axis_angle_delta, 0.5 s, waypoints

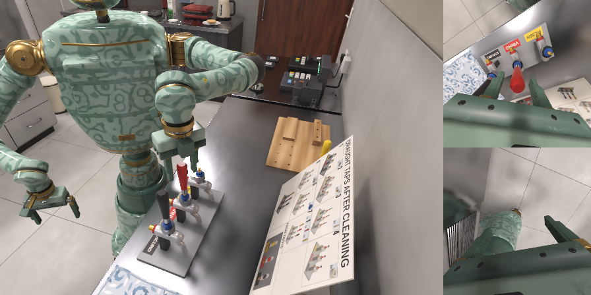R 327 -250 822, 0 0 -100, 0 -100 0, 110. L 510 170 1120, 0 -1 -100, -30 95 -1, 52. Base. Camera 987 142 1561, -76 20 -61, 24 97 2

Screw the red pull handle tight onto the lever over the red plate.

right position: 0.0 0.0 0.0
left position: 0.0 0.1 0.1; rotation: 0.00 0.00 1.00 69.1
base: 0.0 0.0 0.0
